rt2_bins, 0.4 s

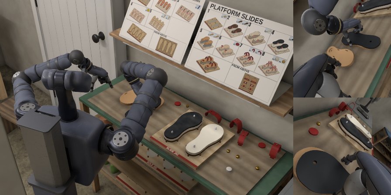R 537 -115 842, 0 0 -100, -31 -95 0, 94, tips 15 -8 124, 24 101 126, 7 101 125, -10 41 66, -21 39 60. L 492 111 921, 0 0 -100, -64 77 0, 63, tips 15 6 124, 15 -100 125, 6 -43 74, -10 -41 66, -22 -39 60. Base. Camera -837 -717 1991, 74 32 -59, 39 -92 -1

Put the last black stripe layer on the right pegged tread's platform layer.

0 128 128 123 128 128 128 64 128 137 128 128 121 128 128 120 128 128 128 128 128 128 128 128 128 128 128 128 128 87 128 128 128 128 128 128 128 128 128 128 128 128 128 128 128 128 128 128
